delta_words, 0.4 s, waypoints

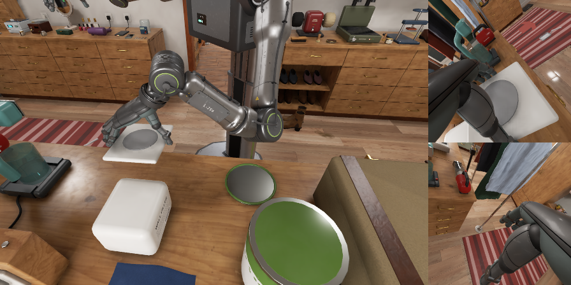R -635 148 1080, 0 100 0, -79 0 -62, 114, tips 18 -13 147, 25 124 148, 5 125 149, -15 125 145, -33 123 122. L -216 400 466, -2 100 0, 99 2 -13, 114, tips 18 25 140, 25 -138 140, 5 -138 141, -15 -139 136, -32 -126 121. Camera 556, -1 66 75, 100 1 0

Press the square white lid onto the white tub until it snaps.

R near 1 tipaway 0 L right 8 up 4 near 103 tipaway 0t499487504i500512505m500507501r500502501l499498498
